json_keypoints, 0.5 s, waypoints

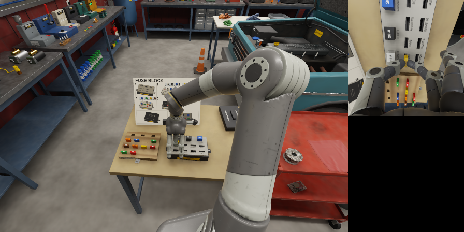R 539 23 92, -1 -1 -100, -97 26 0, 2, tips 0 -14 175, 30 94 177, 0 11 177, -30 99 175. Camera 20 141 790, 70 -14 -70, -20 -98 0
{"arm": {"points": [539.9, 23.9, 212.2, 549.8, 20.4, 92.2, 528.5, 26.1, 92.3], "thumb": [0.0, -14.1, 174.6], "index": [30.3, 94.2, 176.7], "middle": [0.0, 11.3, 177.0], "ring": [-30.3, 98.7, 175.0]}}

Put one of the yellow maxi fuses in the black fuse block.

{"arm": {"points": [540.6, 24.0, 192.2, 549.7, 20.8, 72.2, 530.4, 26.0, 72.2], "thumb": [0.0, 5.7, 164.5], "index": [30.3, 94.1, 176.8], "middle": [0.0, -19.1, 159.9], "ring": [-30.3, 98.6, 175.1]}}
